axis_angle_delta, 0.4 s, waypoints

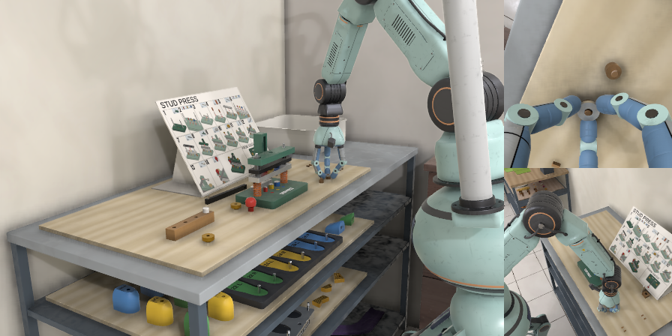R 392 -208 29, 1 0 -100, 100 1 1, 17, tips 0 -16 147, 15 9 146, -13 8 147. Base. Camera -269 1158 441, 55 -80 -25, -83 -56 -3

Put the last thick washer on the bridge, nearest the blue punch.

position: 0.0 0.0 1.8; gripper: 0.2; thumb: 0.0 0.6 -0.2; index: -0.6 -0.4 -0.3; middle: 0.8 -0.5 -0.4
